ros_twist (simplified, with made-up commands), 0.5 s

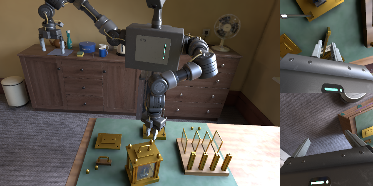R 334 -554 407, 0 0 -100, 0 100 0, 110. L 566 87 114, 1 1 -100, 46 89 1, 28. Base. Camera 1280 122 765, -86 -13 -50, -19 98 7

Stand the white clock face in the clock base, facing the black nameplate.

right_twist: {linear: {x: 0.000, y: 0.000, z: 0.000}, angular: {x: 0.00, y: 0.00, z: 0.00}}
right_gripper: {position: 0.110}
left_twist: {linear: {x: 0.004, y: 0.002, z: -0.039}, angular: {x: 0.01, y: 0.03, z: 0.00}}
left_gripper: {position: 0.028}
cmd_vel: {linear: {x: 0.000, y: 0.000}, angular: {z: 0.000}}
